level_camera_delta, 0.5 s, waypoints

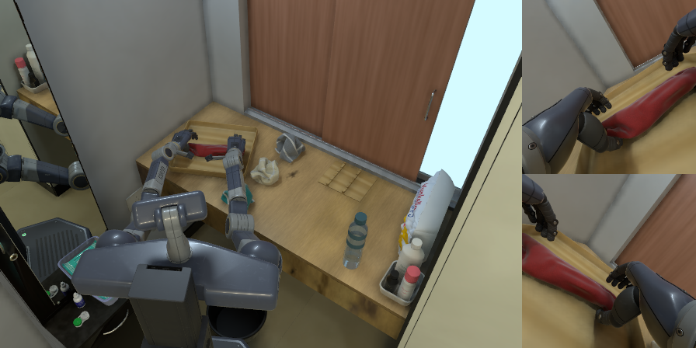R -144 1401 1514, -4 85 52, 5 -52 85, 58, tips 15 10 124, 21 83 126, 4 83 125, -12 84 122, -27 86 109. L -324 1400 1546, 25 85 47, -22 52 -82, 59, tips 15 -9 125, 21 -83 126, 4 -83 126, -13 -84 121, -28 -86 109. Base. Camera 2235, -1 72 70, 100 1 0

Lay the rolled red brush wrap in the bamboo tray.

R500498495496500500505t499498500i500500500m500499500r500500500l500500500 L499496495496500502499t500499500i500500500m500500500r500500500l500500500 B500500500
